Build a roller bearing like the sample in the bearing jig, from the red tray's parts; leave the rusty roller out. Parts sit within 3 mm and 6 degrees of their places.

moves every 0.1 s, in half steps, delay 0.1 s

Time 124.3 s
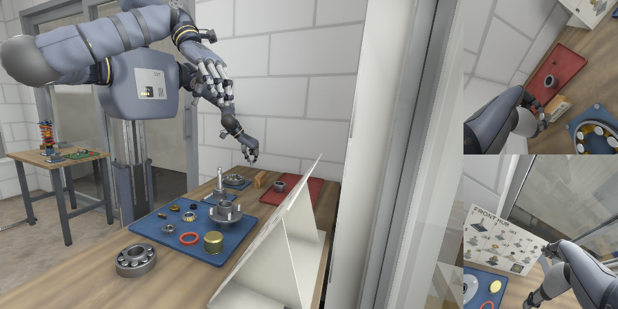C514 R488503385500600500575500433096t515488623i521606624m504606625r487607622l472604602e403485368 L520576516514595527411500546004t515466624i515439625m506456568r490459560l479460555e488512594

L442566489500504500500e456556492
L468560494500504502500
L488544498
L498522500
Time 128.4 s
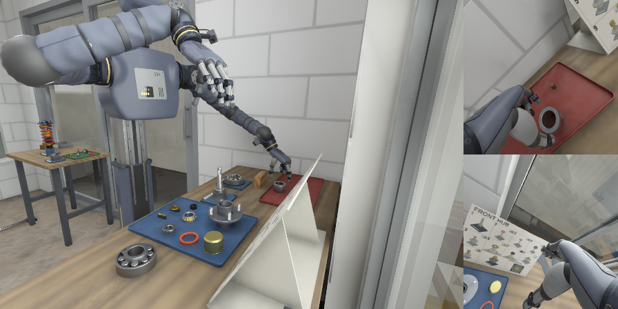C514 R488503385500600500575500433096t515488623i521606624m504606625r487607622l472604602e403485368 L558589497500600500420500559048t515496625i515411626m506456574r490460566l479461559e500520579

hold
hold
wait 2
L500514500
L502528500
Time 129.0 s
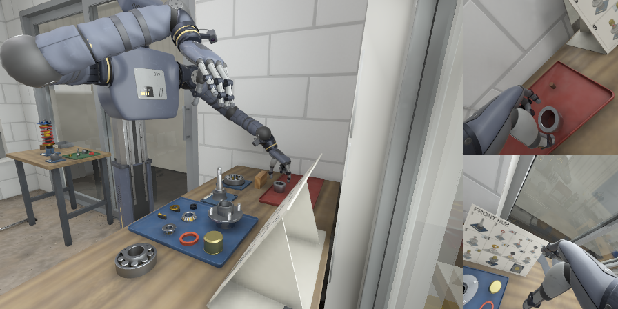C514 R488503385500600500575500433096t515488623i521606624m504606625r487607622l472604602e403485368 L558590497500600500420500559048t515496625i515411626m506456574r490460566l479461559e500520579

L502530500
L500524500
L498512500
hold
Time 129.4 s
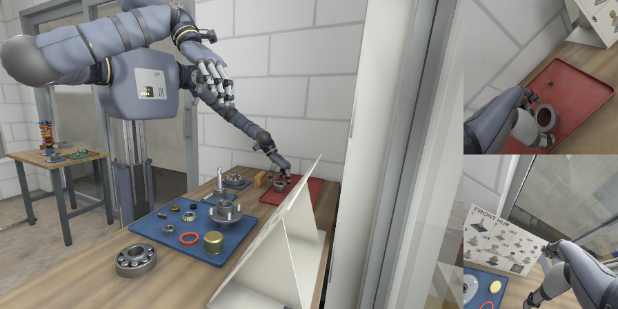C514 R488503385500600500575500433096t515488623i521606624m504606625r487607622l472604602e403485368 L558596497500600500420500559048t515496625i515411626m506456574r490460566l479461559e499523578

hold
L500500500t500493500i500508500
Lt500490500i500511500
Lt500490500i500511500
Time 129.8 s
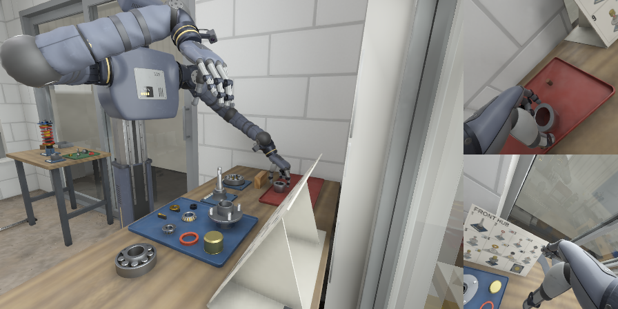C514 R488503385500600500575500433096t515488623i521606624m504606625r487607622l472604602e403485368 L558596497500600500420500559043t515493625i515415626m506456574r490460566l479461559e498524577

Lt500491500i500511500
Lt500502500i500501500
Lt501493499i501509499m500500499r500499499l500500499
Lt501483498i502517497m500500497r500500497l500500497
Lt501477496i502522495l501500497
Li502521496m500500497r500500497
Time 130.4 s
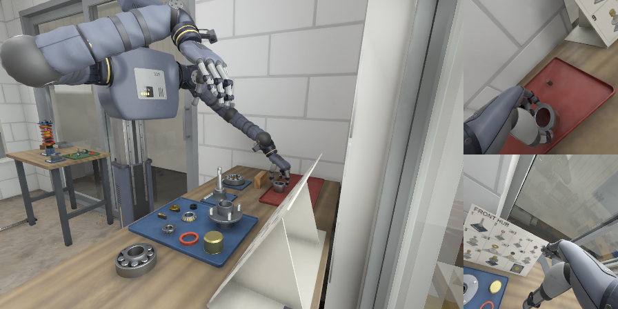C514 R488503385500600500575500433096t515488623i521606624m504606625r487607622l472604602e403485368 L558596497500600500420500559034t515488625i515421625m506456572r490460564l479461557e498524577

Lt501475495i502524495m500500497r500500497l501499498
Lm500500497l500500498
Lm500500497r500500497l500500498
Lt502476496m500500497r500500497l500500498
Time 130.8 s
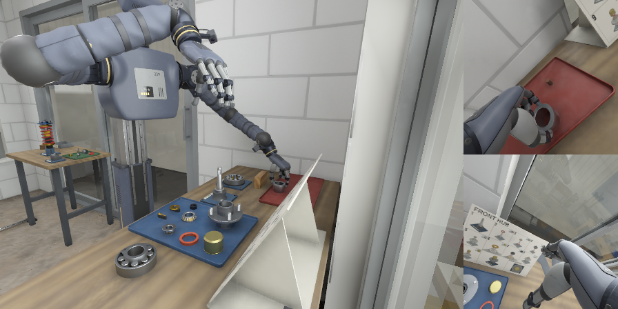C514 R488503385500600500575500433096t515488623i521606624m504606625r487607622l472604602e403485368 L558596497500600500420500559034t515487624i515421625m506456568r490460561l479460555e498524577

hold
Lm500500497r500499497l500499498
L500498500
hold
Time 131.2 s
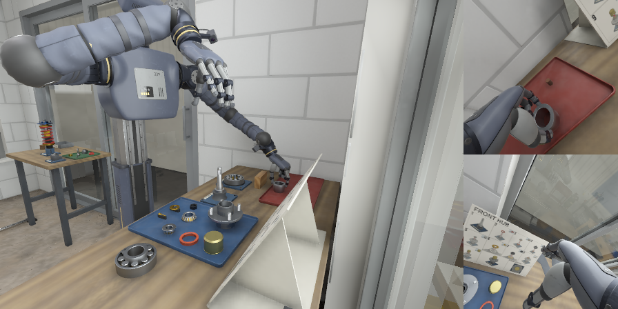C514 R488503385500600500575500433096t515488623i521606624m504606625r487607622l472604602e403485368 L558596497500600500420500559034t515487624i515422625m506456566r490460558l479460553e498524577

Lt501475496m500499498r500499499l500499499
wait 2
L500478500r499498499
L498454502
L492424504
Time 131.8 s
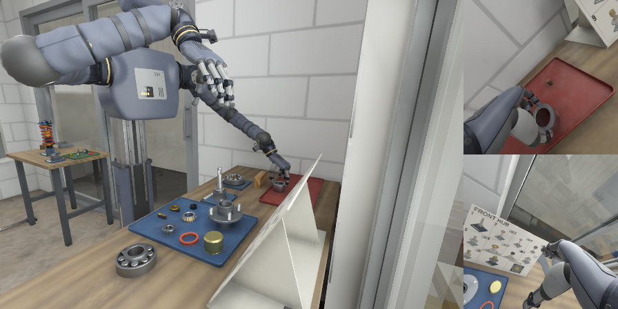C514 R488503385500600500575500433096t515488623i521606624m504606625r487607622l472604602e403485368 L558593497500600500420500559034t515487624i515421625m506455563r490458556l478459551e499521579

L482400508500498500500
L464386516500494500500
L448390524500492500500e516380546
L448426522500494500500e520378530
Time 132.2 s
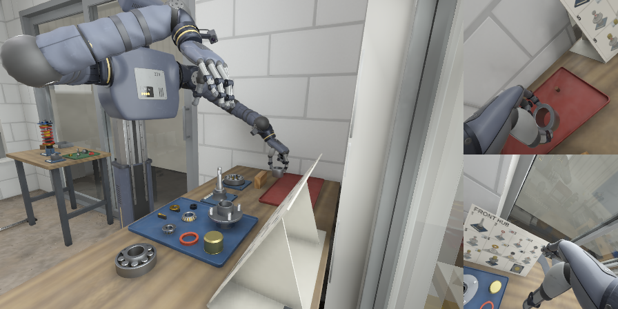C514 R488503385500600500575500433096t515488623i521606624m504606625r487607622l472604602e403485368 L552572500501600500418501557034t515487624i515421625m506455563r490457556l478458551e502502588

L458464518500494502500e528378508
L462484510e542370482
L462484508500498502500e540364466
L464484516500496500500e524394468
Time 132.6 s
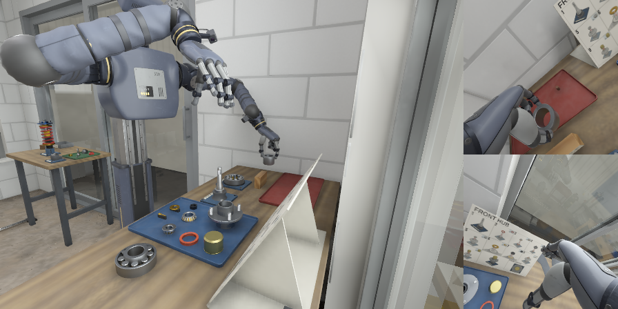C514 R488503386500600500575500433096t515488623i521606624m504606625r487607622l472604602e403485368 L544564503500600500416500554034t515487624i515422625m506455563r490457556l478458551e507481588

L464482520500492500500
L436494529500488502500
L404512545500484500500
L388536551500482500500
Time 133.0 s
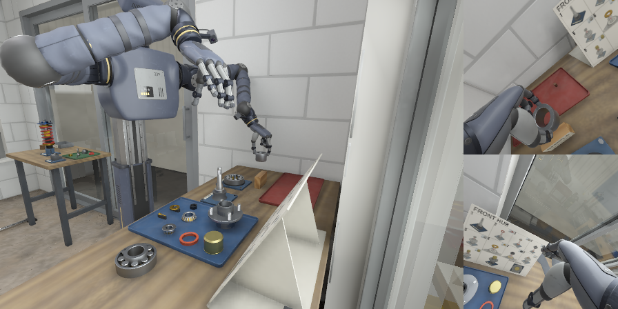C514 R488503385500600500575500433096t515488623i521606624m504606625r487607622l472604602e403485368 L533562508500600500413500549034t515487624i515421625m506455563r490457556l478458551e510464584

L392556547500482500500
L410570537500482502500t500475495
L432576527500486502500
L458568518502492500500
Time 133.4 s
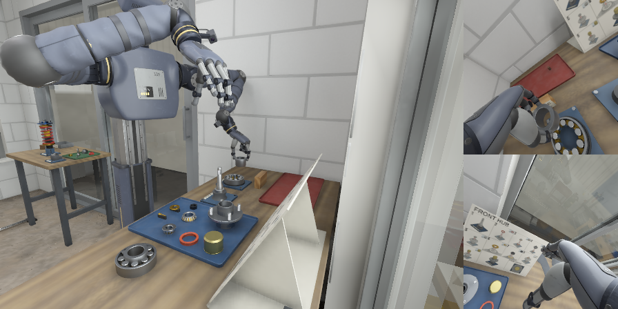C514 R488503385500600500575500433096t515488623i521606624m504606625r487607622l472604602e403485368 L511573518500600499407500537034t515487624i515421625m506455563r490457556l478458551e508476588

L480550510502496500500
L492526502
hold
L500498500
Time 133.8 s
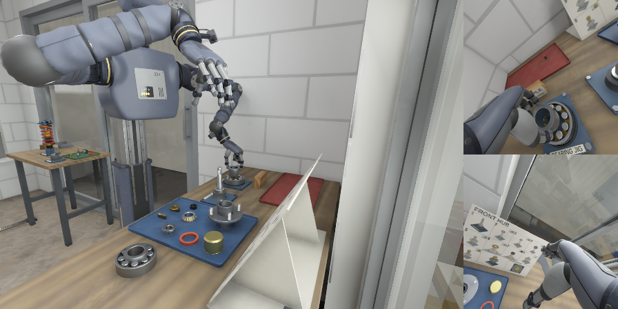C514 R488503385500600500575500433096t515488623i521606624m504606625r487607622l472604602e403485368 L504585520500600500406500533034t514487624i515421625m506455563r490457556l478458551e503490591

hold
L500498500t502476496i503524495
hold
hold
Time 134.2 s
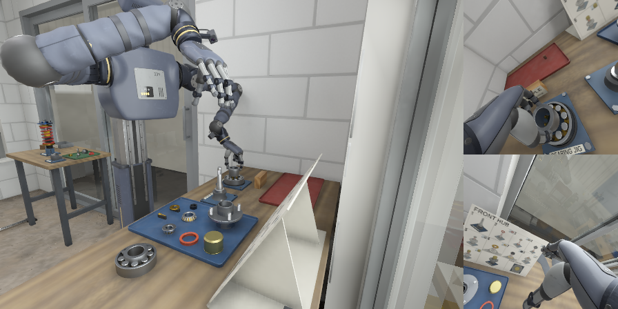C514 R488503385500600500575500433096t515488623i521606624m504606625r487607622l472604602e403485368 L505585520500600500406500533034t514487624i515421625m506455563r490457556l478458551e503490591

L500498500
L500504500
L500508500
L500508500
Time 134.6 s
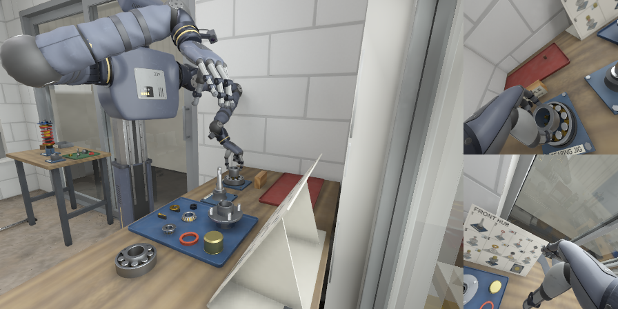C514 R488503385500600500575500433096t515488623i521606624m504606625r487607622l472604602e403485368 L505586520500600500406500533034t514487624i515421625m506455563r490457556l478458551e503491591

L500508498e490514504
L500510498
L500510500
L500508500
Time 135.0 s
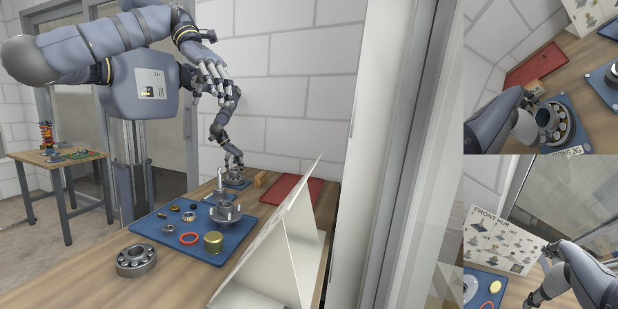C514 R488503385500600500575500433096t515488623i521606624m504606625r487607622l472604602e403485368 L505588520500600500406500533034t514487624i515421625m506455563r490457556l478458551e502494591

L500508500
L500508500
L500508500
L498508500t503475496
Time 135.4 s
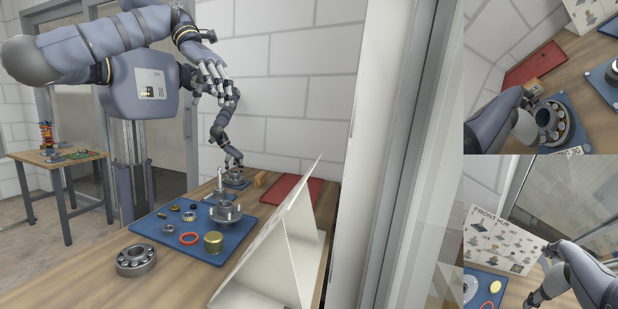C514 R488503385500600500575500433096t515488623i521606624m504606625r487607622l472604602e403485368 L505591520500600500406500533034t514487624i515421625m506455563r490457556l478458551e501496592

L498508500
L500508500
L500508500
L500506500
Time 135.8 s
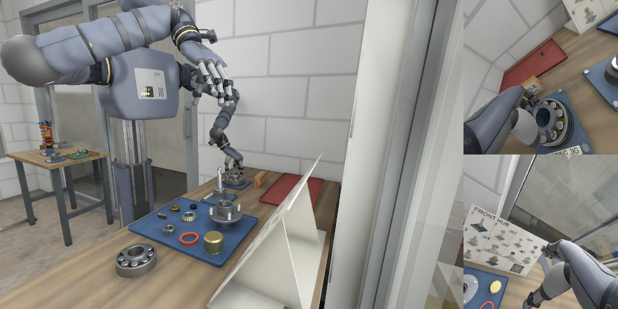C514 R488503385500600500575500433096t515488623i521606624m504606625r487607622l472604602e403485368 L505593520500600500406500533034t515487624i515421625m506455563r490457556l478458551e499498592

hold
hold
hold
L500500500t501484498i501516498
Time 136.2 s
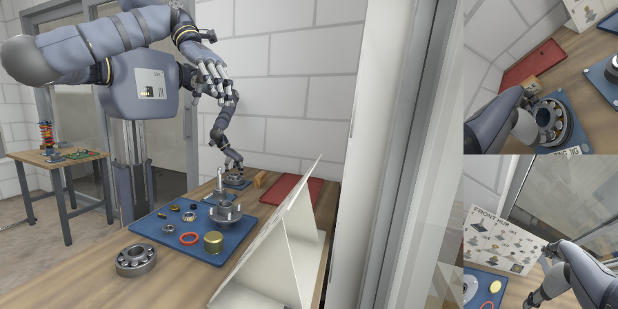C514 R488503385500600500575500433096t515488623i521606624m504606625r487607622l472604602e403485368 L505594520500600500406500533034t515487624i515421625m506455563r490457556l478458551e499499592

Lt500496500i500504500
Lt500501500i500499500
Lt500503500i500498500
Lt500503500i500497500
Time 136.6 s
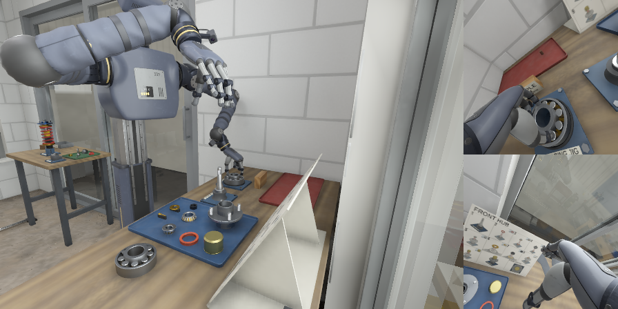C514 R488503385500600500575500433096t515488623i521606624m504606625r487607622l472604602e403485368 L505594520500600500406500533037t515489624i515420625m506455563r490457556l478458551e499499592

Lt500505500i500495500m500500501r500500501l500500501
Lt500512500i500488500m500501505r500502504
Lt500513500m500501506r500501503l501502505
Lt500506500m500500506r500502506l501501503
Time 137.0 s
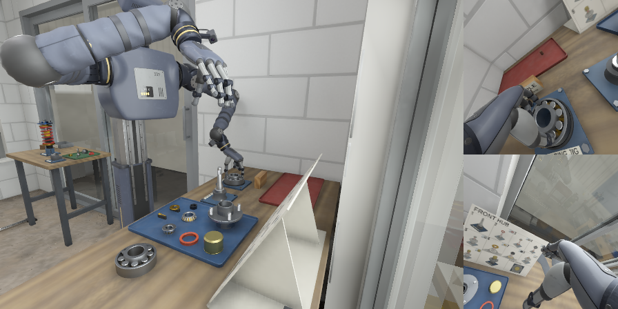C514 R488503385500600500575500433096t515488623i521606624m504606625r487607622l472604602e403485368 L505594520500600500406500533053t515500625i515408626m506456567r490459559l478459553e499499592

Lm500500506r500500504l501503504
L500496500t500497500m500500505r500500504l501502503
L504482498m500501504r500500502
L512462498r500500502l500500502
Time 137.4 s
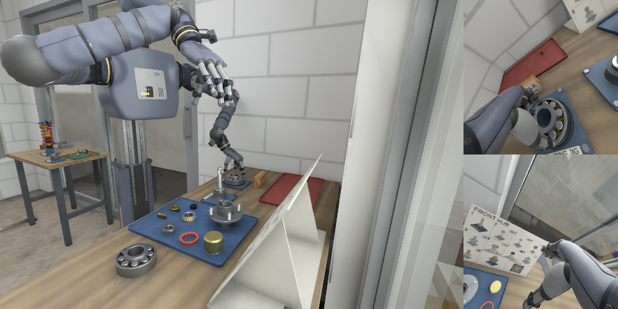C514 R488503385500600500575500433096t515488623i521606624m504606625r487607622l472604602e403485368 L505593520500600500406500533054t515500625i515407626m506456573r490459563l479462557e499498592

L528440496r500500502
L542422492r500500502
L560412489l500499501
L572408487r500501501
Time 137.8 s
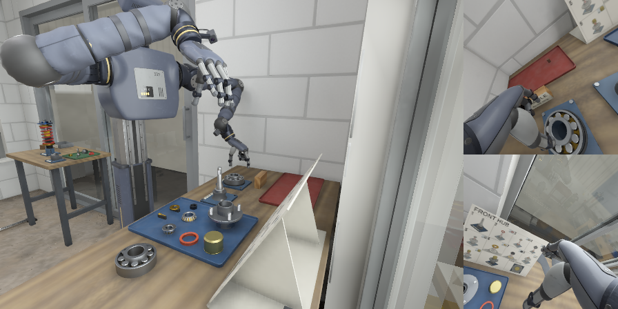C514 R488503385500600500575500433096t515488623i521606624m504606625r487607622l472604602e403485368 L512579519500600500406500533053t515500625i515407626m506457574r490459566l478462559e506485590

L582410487
L584420487
L580438487
L568460489
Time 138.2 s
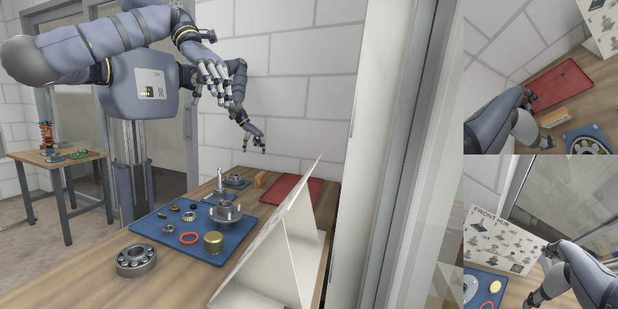C514 R488503385500600500575500433096t515488623i521606624m504606625r487607622l472604602e403485368 L533559515500600500406500533053t515500625i515407626m506457574r490460566l478461559e509455582

L546492494e504492492
L524514498e508516498
L510512500
L502504500
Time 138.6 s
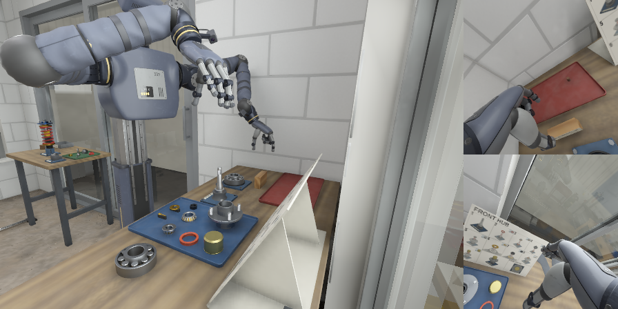C514 R488503385500600500575500433096t515488623i521606624m504606625r487607622l472604602e403485368 L540559515500600500406500533053t515500625i515407625m506457574r490460566l478461559e510455581

hold
hold
hold
hold
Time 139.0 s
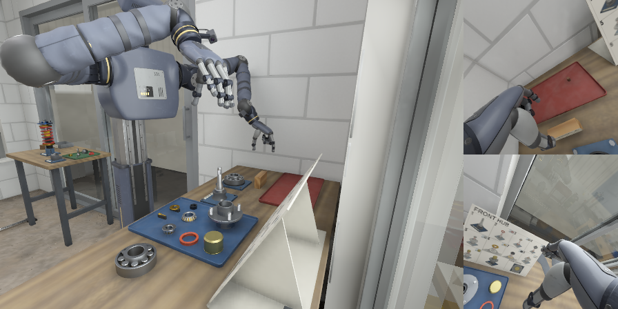C514 R488503385500600500575500433096t515488623i521606624m504606625r487607622l472604602e403485368 L539559515500600500406500533053t515500625i515407625m506457574r490460566l478461559e510455581

hold
hold
hold
hold
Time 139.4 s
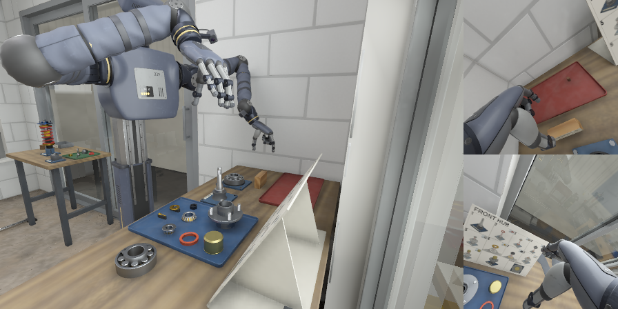C514 R488503385500600500575500433096t515488623i521606624m504606625r487607622l472604602e403485368 L539559515500600500406500533053t515500625i515407625m506457574r490460566l478461559e510455581

hold
hold
hold
hold
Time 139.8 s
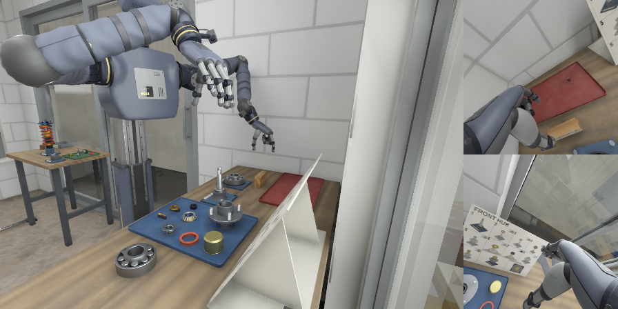C514 R488503385500600500575500433096t515488623i521606624m504606625r487607622l472604602e403485368 L539559515500600500406500533053t515500625i515407625m506457574r490460566l478461559e510455581

done
